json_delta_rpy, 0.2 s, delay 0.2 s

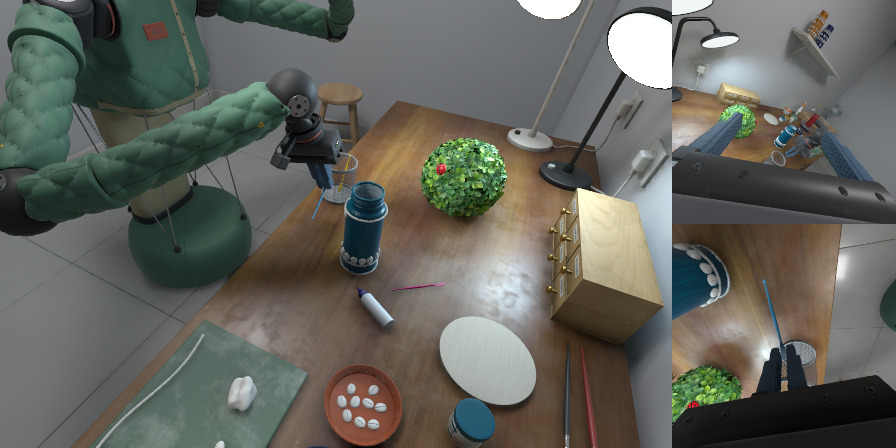R 821 -266 94, 20 26 -95, -97 -8 -22, 9. L 714 147 409, 73 -68 -7, -61 -70 37, 110. Camera 1097 -827 530, -30 69 -66, 90 44 5

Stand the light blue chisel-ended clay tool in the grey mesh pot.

{"right": {"position": {"x": 0.2, "y": 12.2, "z": 23.0}, "rotation": {"roll": 8.9, "pitch": -2.4, "yaw": -9.9}, "grip": 0.06}}
